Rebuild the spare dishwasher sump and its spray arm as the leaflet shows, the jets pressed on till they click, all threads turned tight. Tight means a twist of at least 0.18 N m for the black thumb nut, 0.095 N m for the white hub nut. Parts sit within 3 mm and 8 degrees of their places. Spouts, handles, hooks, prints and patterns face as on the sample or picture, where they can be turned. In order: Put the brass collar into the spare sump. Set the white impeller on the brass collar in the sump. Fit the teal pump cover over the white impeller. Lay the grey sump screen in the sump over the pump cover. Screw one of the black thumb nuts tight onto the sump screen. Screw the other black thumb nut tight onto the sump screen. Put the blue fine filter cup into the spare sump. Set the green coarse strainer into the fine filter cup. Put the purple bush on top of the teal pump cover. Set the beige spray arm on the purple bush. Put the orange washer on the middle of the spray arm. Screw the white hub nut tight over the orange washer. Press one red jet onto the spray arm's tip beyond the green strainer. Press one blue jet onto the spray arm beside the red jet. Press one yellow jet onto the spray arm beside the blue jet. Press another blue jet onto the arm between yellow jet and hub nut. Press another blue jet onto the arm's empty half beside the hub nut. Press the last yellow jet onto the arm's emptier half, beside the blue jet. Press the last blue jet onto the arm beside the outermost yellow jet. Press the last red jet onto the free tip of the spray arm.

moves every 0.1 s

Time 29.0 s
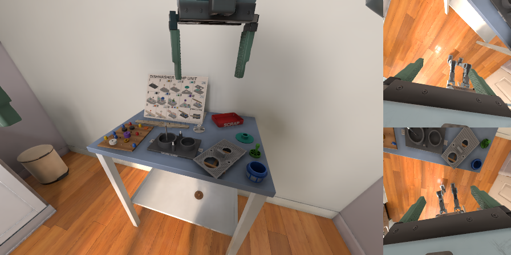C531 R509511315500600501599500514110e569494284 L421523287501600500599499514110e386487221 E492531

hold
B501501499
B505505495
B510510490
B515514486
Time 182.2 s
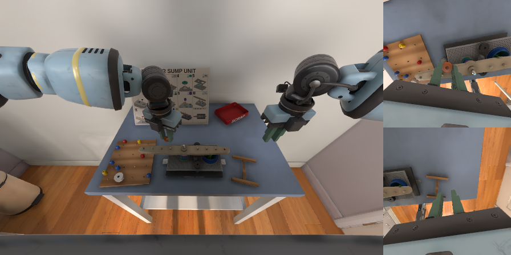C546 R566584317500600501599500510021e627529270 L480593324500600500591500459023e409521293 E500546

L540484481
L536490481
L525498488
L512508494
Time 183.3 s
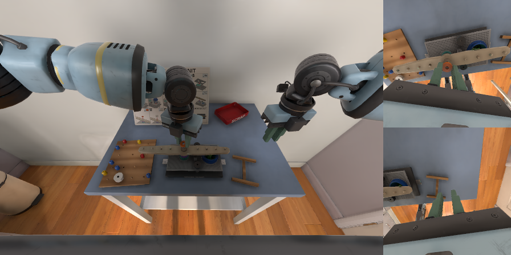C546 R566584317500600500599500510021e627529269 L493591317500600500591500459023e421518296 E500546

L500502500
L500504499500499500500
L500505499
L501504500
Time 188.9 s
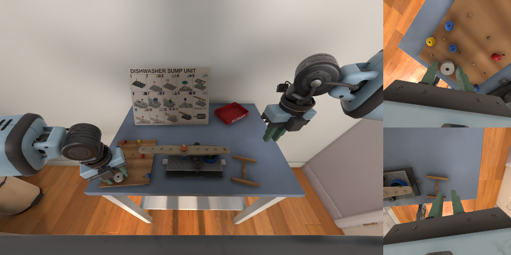C546 R566584317500600501599500510021e627529269 L432619299499600500586501551045e368537265 E500546

hold
hold
L500500500500500500482
hold
hold
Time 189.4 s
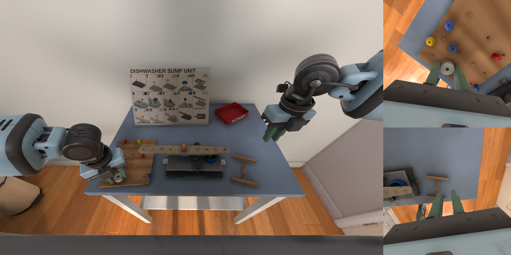C546 R566584317500600500599500510021e627529269 L432619299499600500586501551033e368537265 E500546

hold
hold
L500500500500500499495
hold
L500500500500500500500
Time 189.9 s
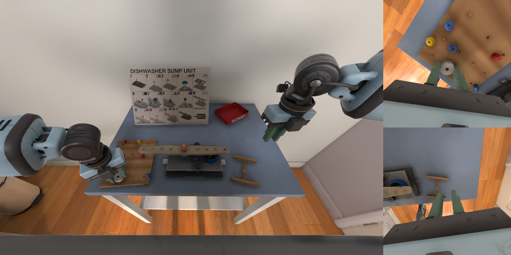C546 R566584317500600500599500510021e627529269 L432619299500600500586500551031e368537265 E500546

hold
L501498500
L504488501500497500500
L509477503500493500500
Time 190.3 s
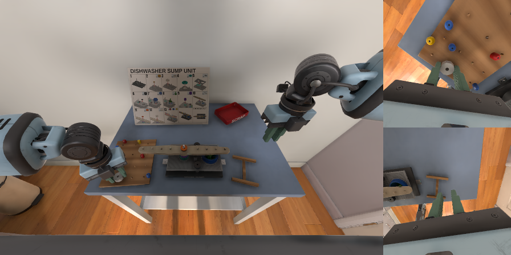C546 R566584317500600500599500510021e627529269 L433617299500600500585500552031e368536265 E500546

L520470506500488500500
L532467510500485500500
L539468512499483500500e529478529
L541470513499482500500
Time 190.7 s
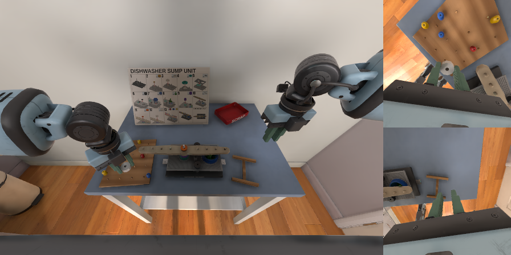C546 R566584317500600500599500510021e627529269 L445603303500600500572500569031e377529274 E500546

L542473513500483500500
L544477513501483500500
L546481514501482500500e541484525
L548485515500482500500e544484523
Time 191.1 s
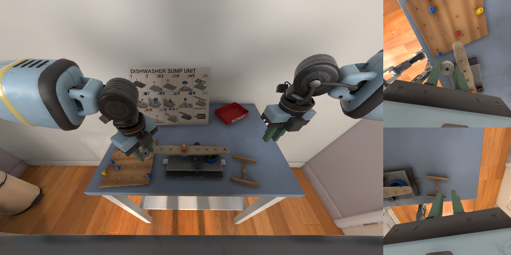C546 R566584317500600500599500510021e627529269 L462594308500600500555500584031e393521285 E500546

L549487515500483499500
L549488515501483499500
L546490514501483500500
L541495513500485500500
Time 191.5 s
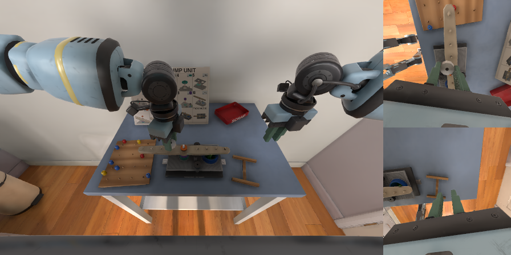C546 R566583316500600500599500510021e627528269 L486587315500600500528500596031e413517293 E500546

L527503509500489499500
L512510504500494499500
L503508501
L500503500501499500500
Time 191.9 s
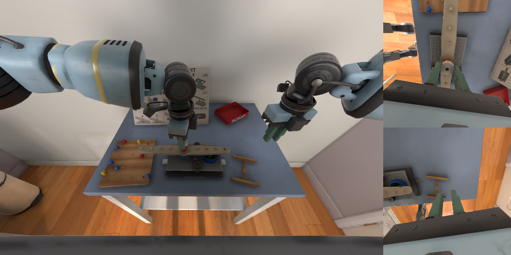C546 R566583316500600500599500510021e627528269 L493589317501600500517500599031e421518296 E500546

hold
hold
hold
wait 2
L500501500
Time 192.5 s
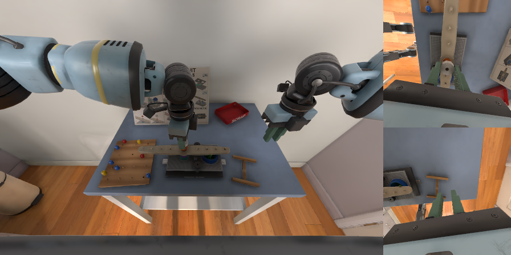C546 R566583316500600500599500510021e627528269 L493589317501600500516499599031e420518296 E500546

L501503500500500501500
L500504500
L500504500e503498500
L500506500
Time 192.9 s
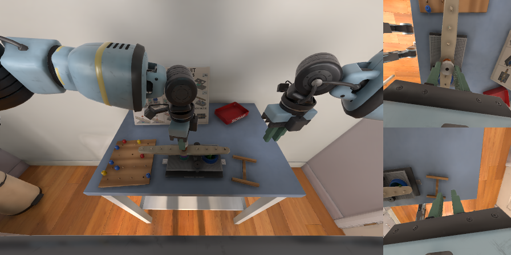C546 R566584316500600500599500510021e627528269 L493591317500600500516500599031e421518296 E500546

L500507500
L500507500
L500502500
hold
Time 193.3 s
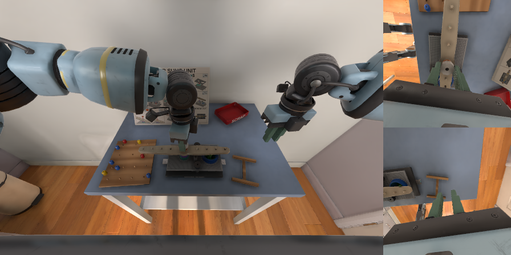C546 R566584317500600500599500510021e627529269 L493593317500600500517500599031e422519296 E500546

hold
L500501500500523500500
L500501500500545500500
L500501500500554500500e497509502
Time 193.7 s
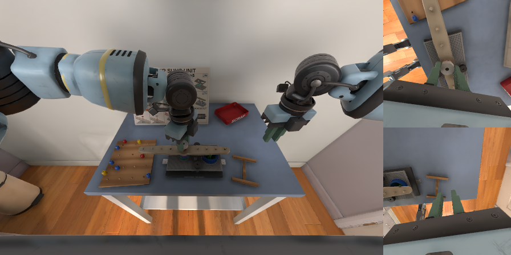C546 R566584317500600500599500510021e627529269 L493593317500600500555500583031e421521297 E500546

L500501500500555500500
L501500500500555500500e497506501
L501500500500555500500
L501500500500555500500
